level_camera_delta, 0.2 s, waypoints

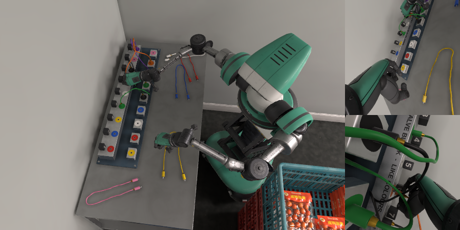R -311 1322 1074, -55 45 71, -79 1 -62, 2, tips 18 34 106, 19 57 109, 6 46 62, -10 44 55, -23 42 50. L -70 1236 558, -18 96 -20, 75 0 -66, 11, tips 18 -28 106, 18 -65 108, 6 -44 74, -10 -40 66, -22 -39 60. Base. Camera 1412, -2 86 52, 100 2 0

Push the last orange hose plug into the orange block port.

R501506499499500501498t501515492i502484491m500501500r500500500l500500500 L500500500500500500501t500501500i500500500m500499500r500500500l501500501 B500500500
